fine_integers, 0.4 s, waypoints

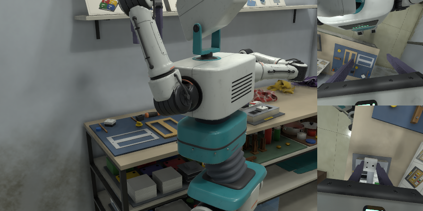R 173 -605 113, 1 0 -100, 95 -32 0, 46. L 302 37 518, 0 0 -100, 0 100 0, 128. Base. Camera -462 960 634, 59 -75 -31, -79 -61 -4
17338,-60464,11324,-25518,-18322,-123,4586,30238,3699,51766,5,31410,-17,12800,0,0,0

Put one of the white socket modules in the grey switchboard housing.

13080,-65024,9830,-25297,-18664,16,3602,30238,3702,51763,5,31400,-8,12800,3,2,2
